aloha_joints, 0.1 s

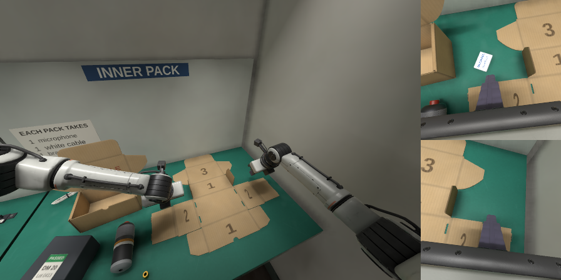R joints 59 17 -54 58 46 -64 2, 704 -135 63, 47 17 -87, 47 -88 9, 0. L joints 88 43 -115 113 47 -76 112, 501 241 62, 44 24 -86, 47 -88 0, 0. Torso joints 398. Base. Camera 159 11 589, 84 11 -53, 13 -99 0
[1.538, 0.743, -2.000, 1.979, 0.826, -1.326, 1.950, 0.00, 1.037, 0.296, -0.948, 1.011, 0.803, -1.122, 0.029, 0.00, 0.398, 0.000, 0.000, 0.000]

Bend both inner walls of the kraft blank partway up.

[1.532, 0.870, -2.057, 2.140, 0.737, -1.346, 2.004, 0.00, 1.003, 0.399, -0.944, 1.077, 0.801, -1.107, -0.011, 0.00, 0.399, 0.000, 0.000, 0.000]
